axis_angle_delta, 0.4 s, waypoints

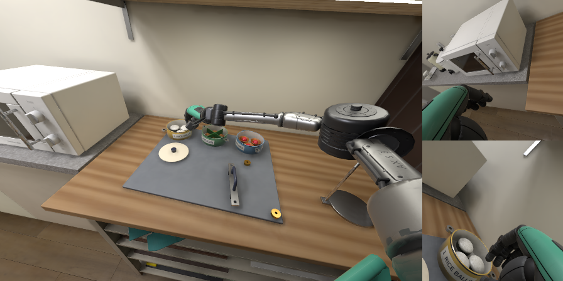R 734 -182 111, 48 6 -88, 83 29 47, 22, tips 15 28 125, 21 65 126, 4 65 125, -12 66 121, -28 68 109. L 418 331 314, 0 0 -100, -98 -17 0, 96, tips 15 12 123, 21 -106 124, 4 -106 125, -13 -107 122, -28 -104 102. Base. Camera 150 -34 460, 74 -32 -59, -36 -93 5

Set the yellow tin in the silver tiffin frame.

right position: 1.9 3.0 -2.2; rotation: 0.26 -0.61 -0.75 5.3; gripper: 2.2; thumb: 0.0 0.0 0.0; index: 0.0 0.0 0.0; middle: 0.0 0.0 0.1; little: 0.0 0.0 0.0
left position: 0.0 0.0 0.0; rotation: -0.77 0.09 -0.63 0.1
base: 0.0 0.0 0.0
